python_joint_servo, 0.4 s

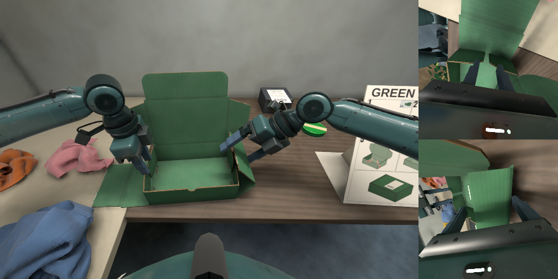R joints 75 51 -77 110 101 -57 41, 446 -80 93, 8 66 -75, 22 -75 -63, 100. L joints 80 50 -78 114 87 -90 160, 422 171 78, 4 -11 -99, 99 11 3, 38. Torso joints 309. Base. Head 0 42. Camera 112 0 443, 74 0 -67, 0 -100 0
right.servo_j([1.302, 0.892, -1.349, 1.918, 1.768, -0.999, 0.720])
right.gripper.move(0.100)
left.servo_j([1.400, 0.866, -1.362, 1.988, 1.514, -1.568, 2.785])
left.gripper.move(0.038)
torso.move(0.309)
base.move(0.000, 0.000, 0.000)
head.move(0.000, 0.733)

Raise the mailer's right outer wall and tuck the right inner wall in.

right.servo_j([1.304, 0.883, -1.349, 1.921, 1.761, -0.994, 0.736])
left.servo_j([1.383, 0.839, -1.370, 1.923, 1.574, -1.595, 2.751])
left.gripper.move(0.039)
base.move(0.000, 0.000, -0.001)
head.move(0.002, 0.731)
